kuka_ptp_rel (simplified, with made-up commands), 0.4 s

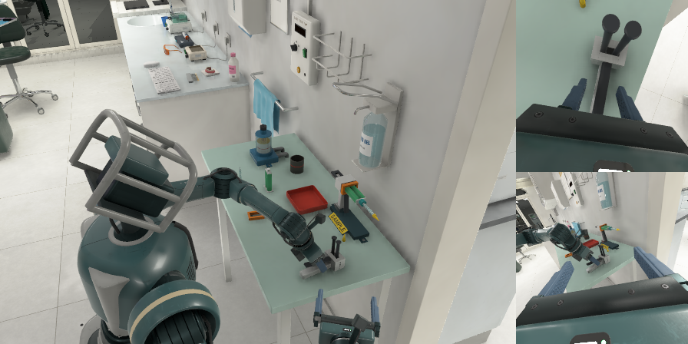R joints 6 28 33 121 -81 78 -38, 429 -285 207, 62 78 -7, 78 -62 -1, 110. L joints 80 9 -86 87 -125 86 78, 531 -26 43, 44 1 -90, 1 -100 -1, 54. Torso joints 350. Base. Camera -26 -764 1000, 37 74 -56, 89 -46 -3

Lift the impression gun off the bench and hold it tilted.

L: PTP_REL {A1 -1.98, A2 -0.68, A3 -0.76, A4 -3.71, A5 0.12, A6 -2.52, A7 -2.00}
